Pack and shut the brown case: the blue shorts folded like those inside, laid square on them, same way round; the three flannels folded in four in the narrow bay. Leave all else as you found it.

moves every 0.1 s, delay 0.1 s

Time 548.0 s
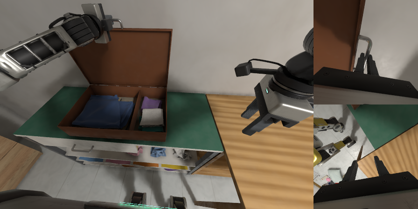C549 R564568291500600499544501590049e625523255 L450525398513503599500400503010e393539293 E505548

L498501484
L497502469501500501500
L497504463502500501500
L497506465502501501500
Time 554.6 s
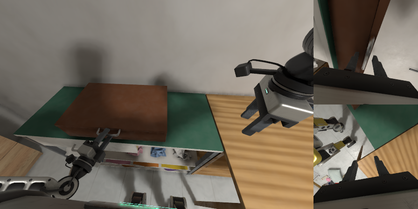C549 R564568291500600499544501590049e625523255 L444615310529516594501401517040e376557252 E505548

L496497486
L495497483
L494497483500500500510
L492497485499503502500
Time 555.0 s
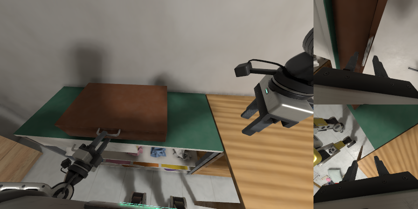C549 R564568291500600499544501590049e625523255 L443614305529517594501401517043e375555251 E505548

L489497485497506503507
L488497485496507504500
L487496486496507504503
L485488490496505502500
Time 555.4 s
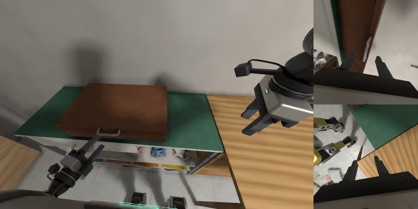C549 R564568291500600499544501590049e625523255 L439613299534521592506402520060e372546248 E505548

L482480494497503502500
L480477496497502502500
L480476496497502501505
L481475496497502501500e504456489
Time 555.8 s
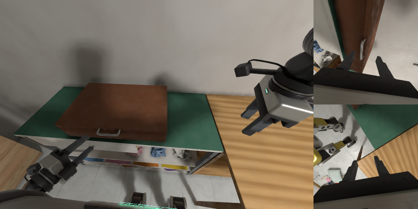C549 R564568291500600499544501590049e625523255 L431606295539528588512404525063e370529245 E505548

L481476496497503501500e507456488
L480476496498503501500
L482477496498502501500
L490486498498501501500
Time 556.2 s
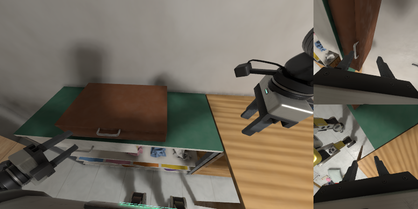C549 R564568291500600499544501590049e625523255 L422595293542533585515405529068e373509241 E505548

L497496500499500500503
hold
L500500500501500500500
L500500500
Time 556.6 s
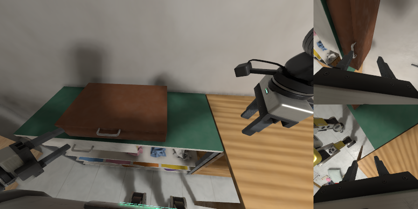C549 R564568291500600499544501590049e625523255 L419591293543535584515406531071e376503240 E505548

hold
hold
hold
hold
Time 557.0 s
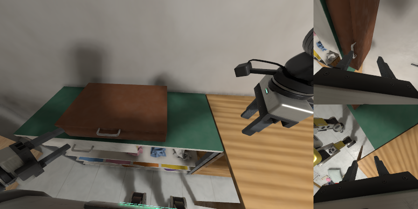C549 R564568291500600499544501590049e625523255 L419591293543534584515406530071e376503240 E505548

hold
hold
hold
hold
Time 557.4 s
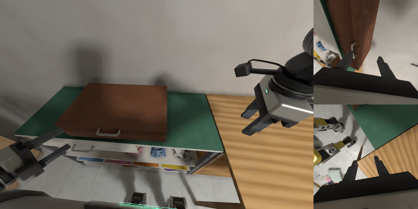C549 R564568291500600499544501590049e625523255 L419591293543534584515406530071e376503240 E505548

done
